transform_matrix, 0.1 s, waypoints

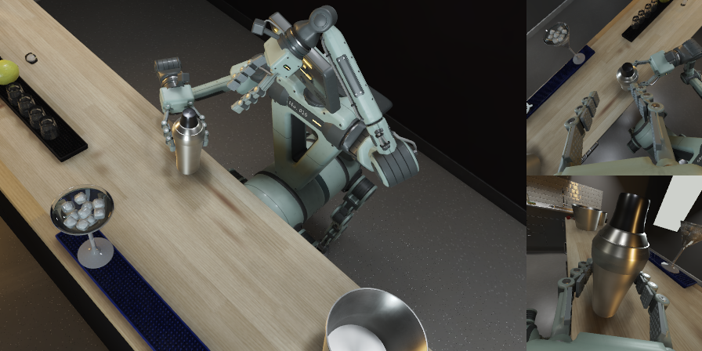R 503 -95 100, 45 87 -19, 89 -45 0, 72. L 447 2 304, 51 -36 -78, -59 -81 -2, 62. Camera 1031 506 998, -52 -35 -78, -69 71 14
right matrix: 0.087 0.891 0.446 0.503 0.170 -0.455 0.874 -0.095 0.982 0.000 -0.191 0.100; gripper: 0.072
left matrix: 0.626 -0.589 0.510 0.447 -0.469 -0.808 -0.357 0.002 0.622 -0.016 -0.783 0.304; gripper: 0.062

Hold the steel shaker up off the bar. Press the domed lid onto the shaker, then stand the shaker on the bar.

right matrix: 0.090 0.891 0.445 0.503 0.173 -0.454 0.874 -0.095 0.981 -0.002 -0.195 0.099; gripper: 0.104
left matrix: 0.631 -0.588 0.506 0.446 -0.469 -0.809 -0.355 0.005 0.618 -0.013 -0.786 0.304
